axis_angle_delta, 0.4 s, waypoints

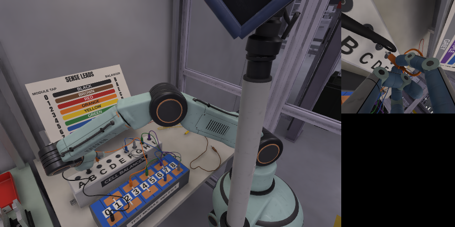R 437 419 165, 48 -52 -71, 35 -62 70, 18, tips 0 28 100, 8 -1 141, -14 4 145. Base. Camera -166 573 742, 61 -58 -54, -68 -73 3

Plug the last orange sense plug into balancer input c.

position: 0.2 -0.1 -1.3; rotation: -0.77 0.27 0.59 0.5; gripper: 0.3; thumb: 0.0 0.0 0.1; index: -1.6 0.0 -0.9; middle: 1.3 -0.4 -0.6
base: 0.0 0.0 0.0
